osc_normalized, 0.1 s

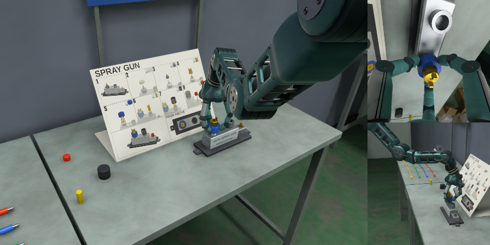R 459 -350 939, -17 11 -98, -82 53 21, 37, tips 0 -27 153, 23 13 153, -23 13 153. Base. Camera 0 394 1498, 52 -66 -54, -77 -64 4

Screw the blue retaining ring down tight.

[0.000, -0.001, -0.002, -0.003, 0.006, 0.025, 0.48, 0.000, -0.014, 0.004, 0.013, 0.010, 0.004, -0.011, 0.010, 0.004, 0.000, 0.000, 0.000]
